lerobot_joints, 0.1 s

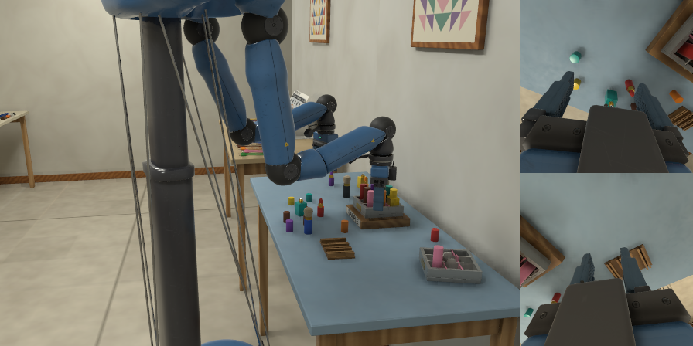R joints 5 2 108 -1 -110 38, 439 -248 142, 0 -1 -100, -68 -73 1, 42. L joints -10 15 95 0 -110 10, 514 139 162, 0 0 -100, 0 -100 0, 94. Torso joints 786. Base. Camera -488 -1294 625, 44 86 -27, 89 -46 -1
{"right_j1.pos": 4.8, "right_j2.pos": 2.1, "right_j3.pos": 108.3, "right_j4.pos": -0.6, "right_j5.pos": -110.4, "right_j6.pos": 38.2, "right_grip.pos": 45, "left_j1.pos": -10.0, "left_j2.pos": 15.0, "left_j3.pos": 95.3, "left_j4.pos": 0.0, "left_j5.pos": -110.3, "left_j6.pos": 10.1, "left_grip.pos": 100, "t1.pos": 786.2, "forward.pos": 0.0, "left.pos": 0.0, "turn_left.pos": 0.0}

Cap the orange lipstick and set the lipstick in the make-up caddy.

{"right_j1.pos": -4.9, "right_j2.pos": 1.1, "right_j3.pos": 106.9, "right_j4.pos": 0.0, "right_j5.pos": -108.1, "right_j6.pos": 48.1, "right_grip.pos": 45, "left_j1.pos": -10.0, "left_j2.pos": 15.0, "left_j3.pos": 95.3, "left_j4.pos": 0.0, "left_j5.pos": -110.3, "left_j6.pos": 10.1, "left_grip.pos": 100, "t1.pos": 786.1, "forward.pos": 0.0, "left.pos": 0.1, "turn_left.pos": 0.0}
